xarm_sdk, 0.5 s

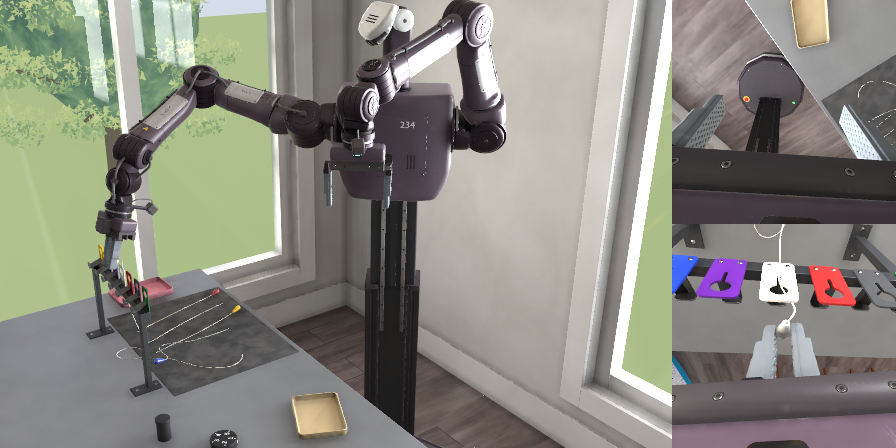R 318 -686 276, 23 -18 -95, 62 78 0, 13. L 439 -67 505, 0 0 -100, 0 -100 0, 110. Camera 1940 54 1049, -92 -10 -37, -11 99 0
right.set_servo_cartesian([318.0, -686.1, 276.4, 179.8, 17.4, 141.3])
right.set_gripper_position(99)
left.set_servo_cartesian([439.2, -67.0, 505.0, -179.9, 0.1, 0.0])
left.set_gripper_position(850)

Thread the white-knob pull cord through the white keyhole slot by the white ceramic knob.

right.set_servo_cartesian([342.7, -700.9, 271.5, 179.8, 17.3, 141.3])
right.set_gripper_position(76)
left.set_servo_cartesian([439.6, -67.0, 504.9, -179.9, 0.1, 0.0])
